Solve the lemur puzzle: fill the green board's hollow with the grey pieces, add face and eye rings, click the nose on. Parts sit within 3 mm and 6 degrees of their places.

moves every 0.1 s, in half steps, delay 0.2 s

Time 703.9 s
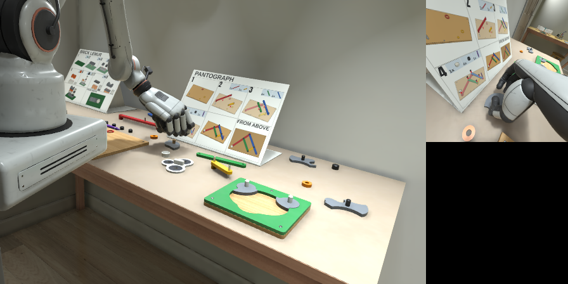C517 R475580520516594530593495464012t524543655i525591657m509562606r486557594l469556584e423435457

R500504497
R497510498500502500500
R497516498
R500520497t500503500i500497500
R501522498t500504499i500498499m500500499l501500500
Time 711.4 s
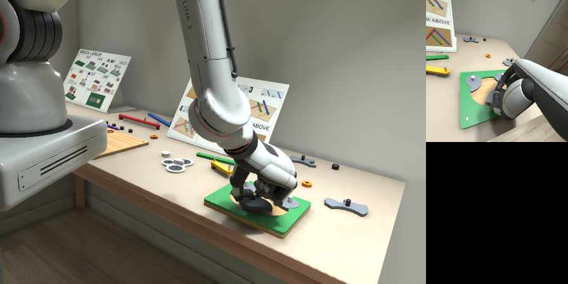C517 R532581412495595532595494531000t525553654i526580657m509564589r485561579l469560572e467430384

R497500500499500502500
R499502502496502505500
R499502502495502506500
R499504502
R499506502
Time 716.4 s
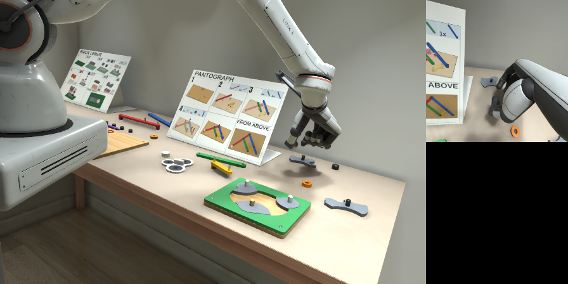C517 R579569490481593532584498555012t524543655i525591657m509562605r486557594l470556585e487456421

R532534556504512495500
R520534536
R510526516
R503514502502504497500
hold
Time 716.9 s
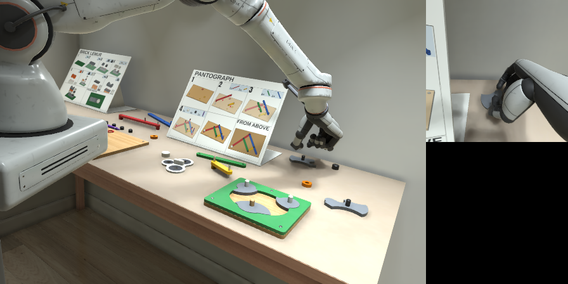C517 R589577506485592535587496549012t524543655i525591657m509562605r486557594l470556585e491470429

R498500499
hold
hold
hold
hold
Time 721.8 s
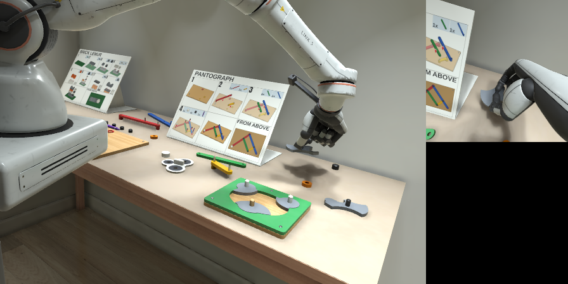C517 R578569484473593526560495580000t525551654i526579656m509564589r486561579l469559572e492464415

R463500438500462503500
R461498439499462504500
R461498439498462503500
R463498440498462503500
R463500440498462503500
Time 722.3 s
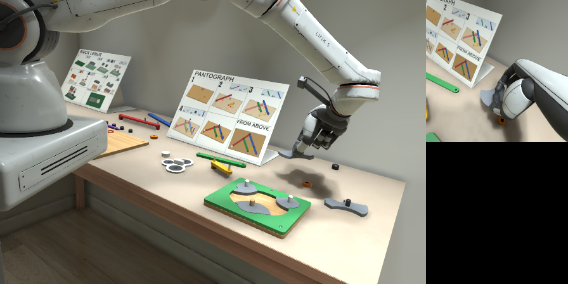C517 R569568467466593514529496596000t525551654i526579656m509564589r486561579l469559572e495467409

R463500443500462503500
R464498446500462503500
R464498446498462503500
R466500450497462500500
R469500455497462500500
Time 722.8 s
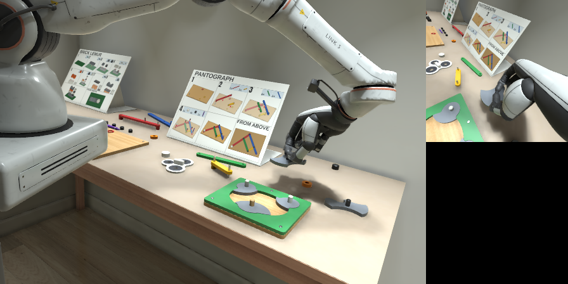C517 R559568451463593501494497600000t525551654i526579656m509564589r486561579l469559572e497470406

R471500457497462500500
R474500462498462499500
R477500464498462499500
R479500468498462499500
R482500471497464498500
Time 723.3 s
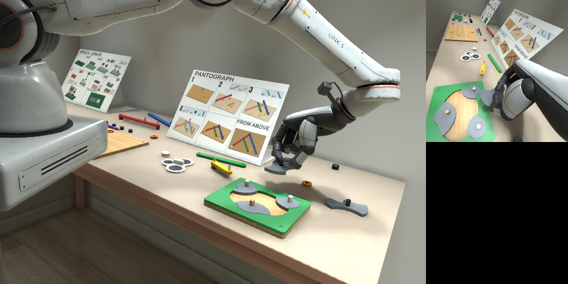C517 R552569439468594487460499592000t525551654i526579656m509564589r486561579l469559572e497471407

R483500474497462498500
R484500475497462500500
R486500476497464500500
R486502476498464499500
R486502476497464500500
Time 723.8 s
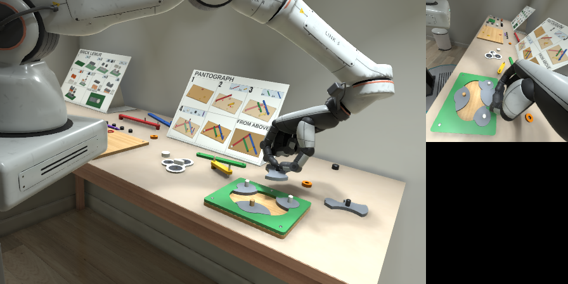C517 R548569431476594476431501573000t525551654i526579656m509564589r486561579l469559572e496471411

R487502474496464502500
R488502473498462503500
R489504471498462503500
R488510467498464503500
R485520460498466506500
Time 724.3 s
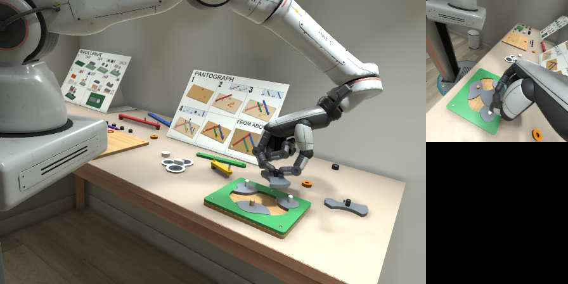C517 R546571423487594467409502541000t525551654i526579656m509564589r486561579l469559572e495470415

R487528464498474506500
R490538480498486503500
R495534493498494499500
R497522498
R497506500
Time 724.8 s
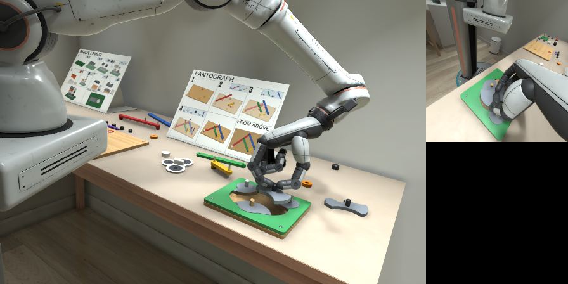C517 R544578416491593464403499522000t525551654i526579656m509564589r486561579l469559572e496472416

R497502500
R500498500500500500500
R498498499
hold
hold
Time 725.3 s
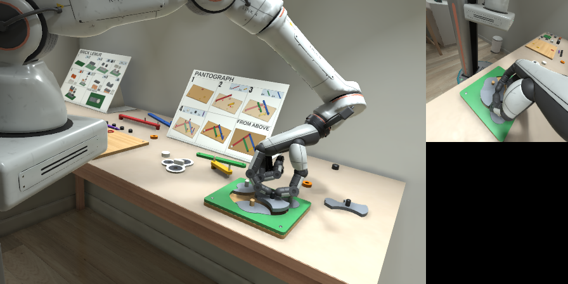C517 R544580416492593463402500522000t525551654i526579656m509564589r486561579l469559572e496473416

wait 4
R499498502
hold
R497500500
hold
hold
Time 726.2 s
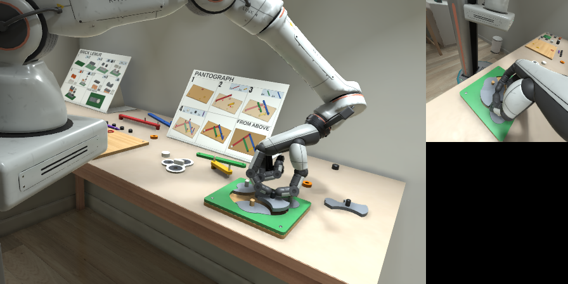C517 R544580416491593463402500522000t525551654i526579656m509564589r486561579l469559572e496473416

hold
R497502500
R497504500502498501500
R497506500
R499506502
R499506502
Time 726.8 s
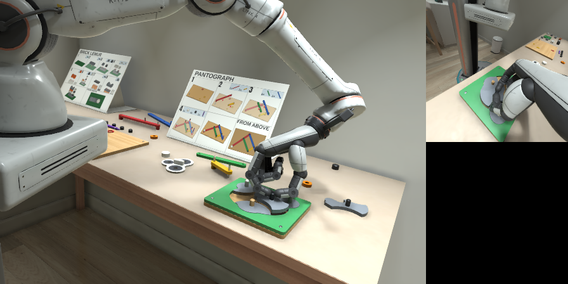C517 R544582416491593464402499521000t525551654i526579656m509564589r486561579l469559572e496474416

R498506499
R498506499
R498506499
R498506499
R498504499
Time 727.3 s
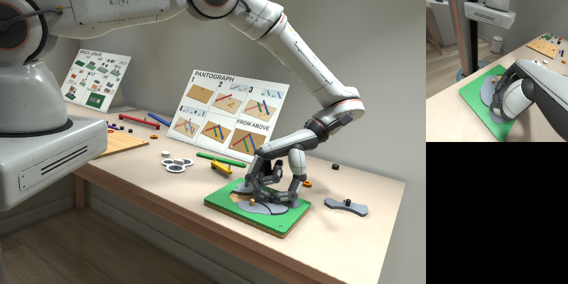C517 R544584416491593464402499521000t525551654i526579656m509564589r486561579l469559572e497475416

hold
Ri500497499
Rt500501500i500499500
Rt500499500i500501500
Rt500498500i500501500
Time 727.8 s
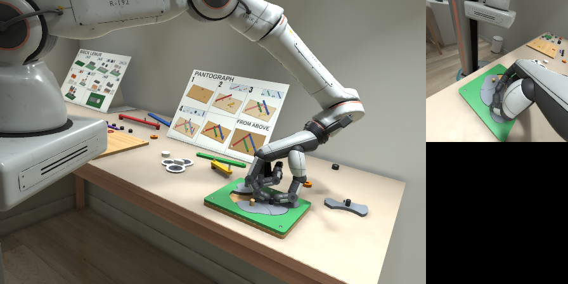C517 R544584416491593464402499521000t525551654i526580656m509564589r486561579l469559572e497476416

Rt500498500i500502500
Rt500498500i500502500
Rt500496500i500504500
hold
Rt500498500i499503500m500499503r500499502l500499502
Ri499502500m500499508
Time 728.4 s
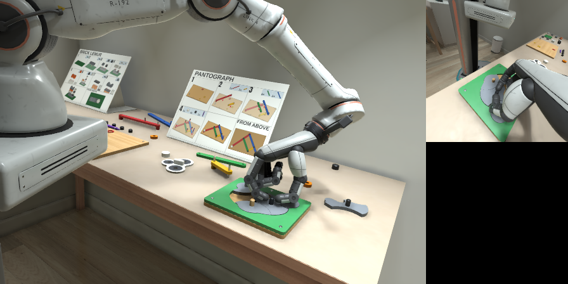C517 R544585416491593464402499521005t525547654i526584656m509564589r486561579l469559572e497476416

Rm500499508r500497508l501497507
Rt500501501i500501500m499500509r500498505l501499504
Rm499500503r500496506l501498508
Rm500500503r500497505
Rm500500503l501499505
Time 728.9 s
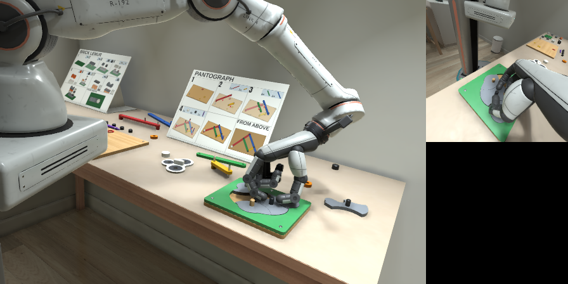C517 R544585416491593464402499521007t525546654i525587656m509562599r486558586l469557578e497476416

Rr500500503
R498492499m500500503r500501502
R500484500500502500500m500500503
R500468500500510497500r500501502
R503456500501518496500t499497500i499503500m500500502
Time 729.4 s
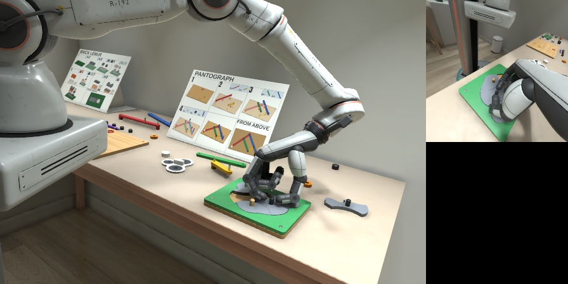C517 R544584416491593464402499521006t525547655i525587656m509562603r486556592l470555584e496475416

R504460501502526494500t499496500
R507474501503534492500
R510482500503538492500i500501500
R510484500502538494500
R510488500502536494500
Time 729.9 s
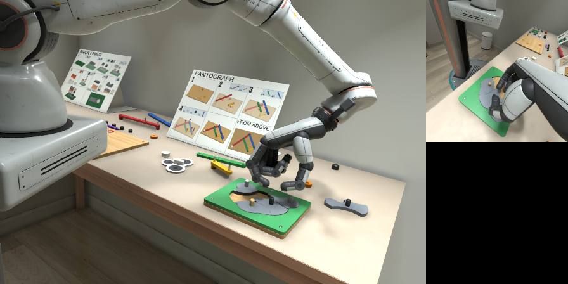C517 R545575417488594468410504543012t524543655i525590657m509562605r486557594l470555584e495468410

R512490501502538494500
R510490500504538495500
R512490501504538498500
R512492501504538498500
R512494501504536498500
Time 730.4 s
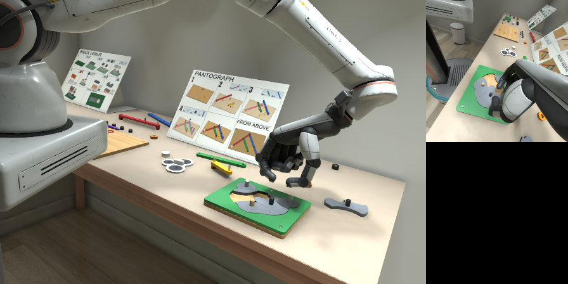C517 R549572417482595475431506572012t524543655i525590657m509562605r486557594l470555584e495466403

R513492500503536500500
R514494501503538500500
R516494502504538501500
R514494501504538501500
R516496502504538501500
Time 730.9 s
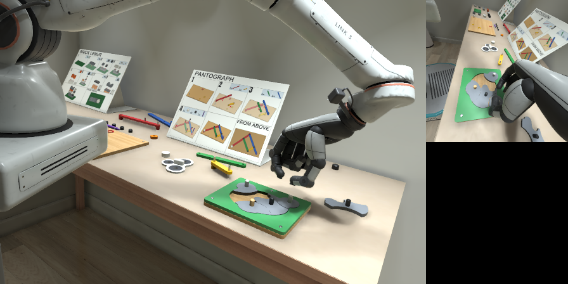C517 R552571418474596485461504592012t524543655i525590657m509562605r486557594l470555584e495464397

R516496502503538502500
R517494501503536502500
R519496502503536502500
R519496502503536502500
R522496502503538502500
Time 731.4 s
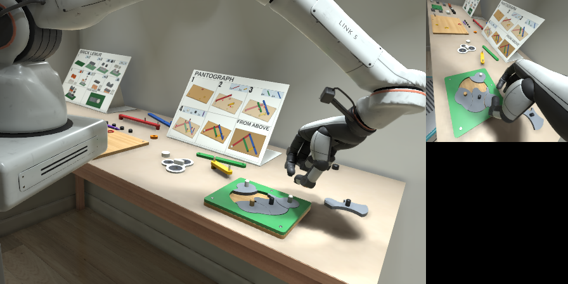C517 R558569420468595500500499600012t524543655i525590657m509562605r486557594l470555584e494462391

R524496501503538502500
R525496504504536501500
R525498504503536500500
R526498503503538500500
R530498503503538500500
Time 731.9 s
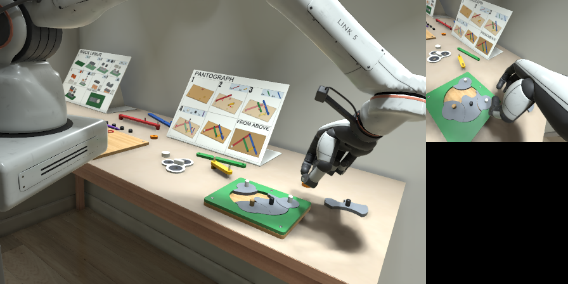C517 R564569421467594514531497595012t524543655i525590657m509562605r486557594l470555584e492459388

R532498505501538498500
R532500505501538498500
R532500505501538498500
R535500504500538497500
R535500507500538497500
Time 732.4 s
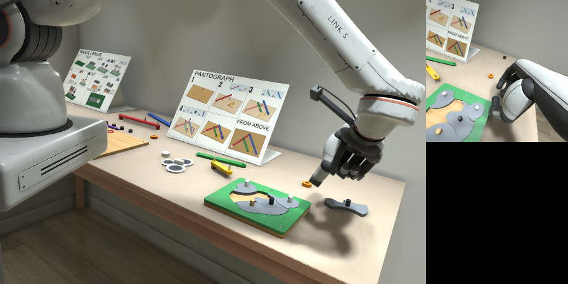C517 R573569422474593527563495578012t524543655i525590657m509562605r486557594l470555584e489454387

R535502507501538496500
R535504507499538494500
R535506507498536496500
R537506508500538497500
R535510507498538499500
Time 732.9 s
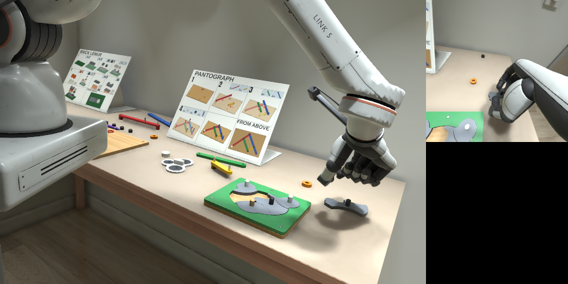C517 R584570424486593535586494550012t524543655i525590657m509562605r486557594l470555584e487451389

R532516508498536499500
R529524508498530499500
R523530506497524500500
R516526505497516500500
R506518505
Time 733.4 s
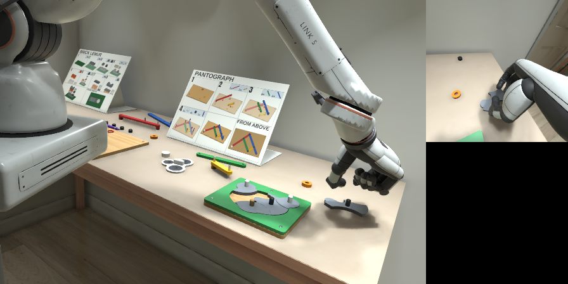C517 R595576425498593538598495518012t524543655i525590657m509562605r486557594l470555584e488452393

R500510503
hold
R497498500498500499500
R497498500
hold
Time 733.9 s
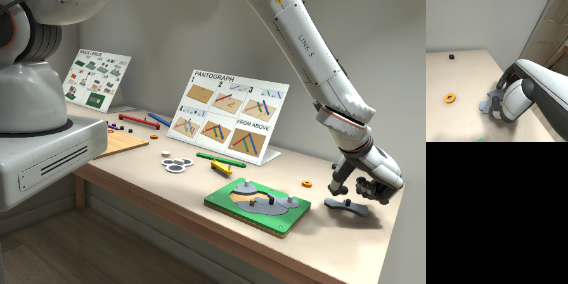C517 R596579426499593537599495515012t524543655i525590657m509562605r486557594l470555584e489453394

hold
R498502499
R498508499
R498518499
R499524502t500504500i500497500
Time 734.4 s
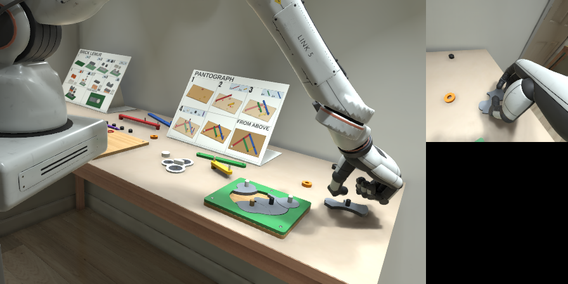C517 R596580426499593536599495515012t524543655i525590657m509562605r486557594l470555584e490454394

R497524500t500503499i500498499m500500499r499501499
R497518500t501505498i501496498m500500497r499501497l500501498
R500508500t500499500i500499500m500500501r500501500l500500501
R500506500t500501500i500498500m499500500r500500499l501500500
Rt500502499i500497499m500500496r500501496l501500497
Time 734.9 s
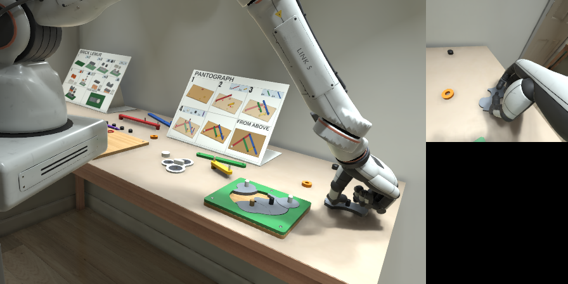C517 R596585426499593536599495515007t524546654i525588656m509562604r486557593l470556584e492457394

Rt500499500i500499500m500500501r500500501l500500501
Rt500499501i500501501
R497498500t500501501i500499501
Rt500504501i500496501
Rt500505500i500495500
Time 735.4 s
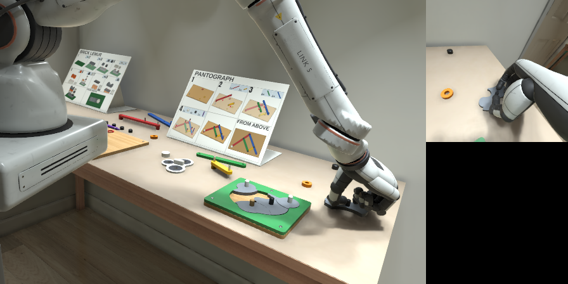C517 R596586426499593536599495515006t524546654i525587656m509561605r486557594l469556585e492458394

Rt500504500i500495500
Rt500503500i501495500
Rt500503500i501495500
Rt500500499i500498499l501500499
Rt500502498i500497497m500500497r500500497l501500497
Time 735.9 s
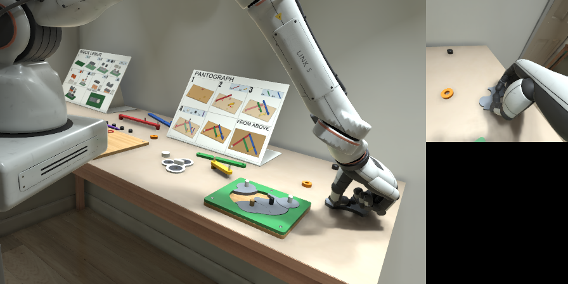C517 R596586426499593536599495515000t524551655i526580658m509562605r486557594l469556585e492458394

Rt501504497i501495496m500499495r500500496l501501496
Ri501496497r500500496l501501496
Rt501506498i501495498m500500495r500500496l501501496
Rm500500495r500500496l501501497
Rm500500496r500501496l500501497
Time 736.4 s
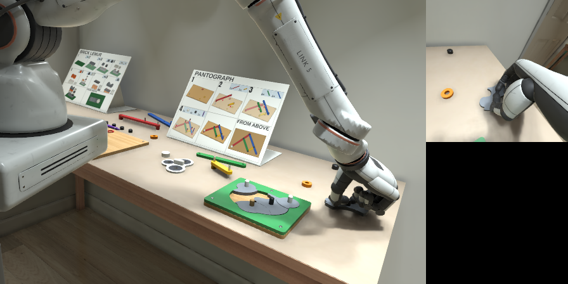C517 R596586426499593536599495515000t525552654i526580656m509561600r486557589l470557580e492458394

Rm500500496r500501496l500501497
Rm500500496r500501496l500501497
Rm500500496r499501496l500501497
R497492500m500501497r499501497l500501497
R497482500500502500500
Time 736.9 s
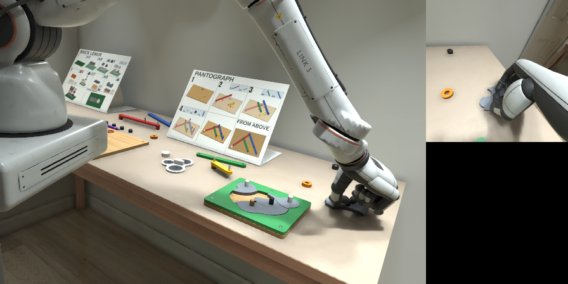C517 R596586426499593536599495515000t525552654i526580656m509561592r486559582l469559574e492458394

R500462500499508502500t501505498m500502498r500502498
R499446502498516503500
R493446502498526503500
R488458503496532505500
R485470503497534508500
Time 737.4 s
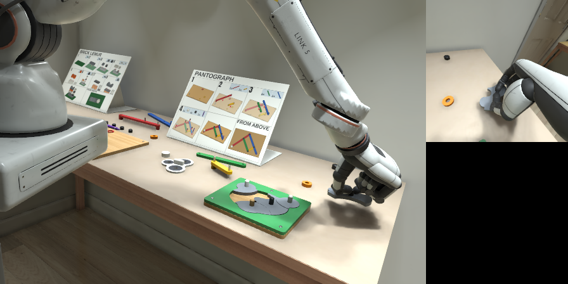C517 R596576426502593536600496503000t525552654i526580656m509563590r486560580l469559573e487449396

R485476503498536506500
R483482502498536503500
R478484503496536505500
R476488501498536503500
R476492501497536500500
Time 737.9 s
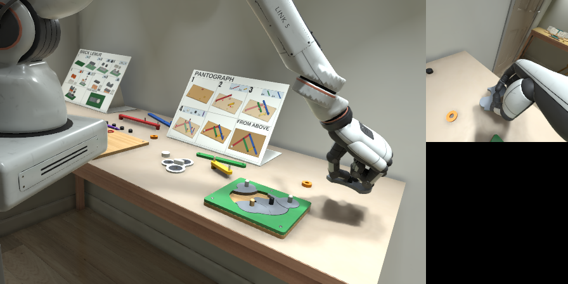C517 R592569426510594533595501469000t525552654i526580656m509563590r486560580l469559573e479440403

R473494502496534499500
R470492502497536498500
R469492501497536498500
R469496501497536498500
R469498501497536498500
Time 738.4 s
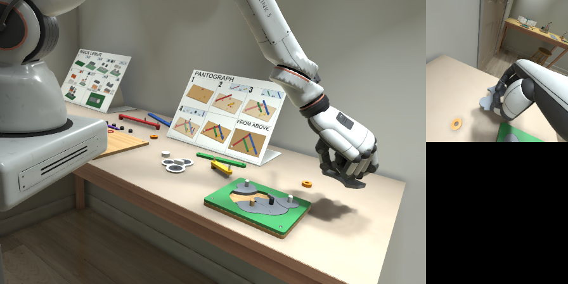C517 R586566425523594525577499436000t525552654i526580656m509563590r486560580l469559573e473435409

R466500501498536499500
R463500502500536497500
R460500502498536496500
R459502501497536498500
R458502502498538499500
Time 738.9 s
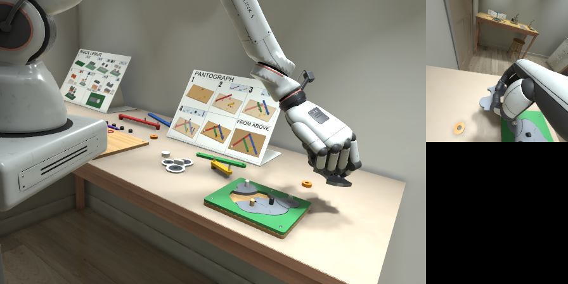C517 R578566425532593517554496416000t525552654i526580656m509563590r486560580l469559573e470434416

R456502501498538499500
R453504501498536499500
R454504500499536502500
R454506500500538503500
R453506501500538503500
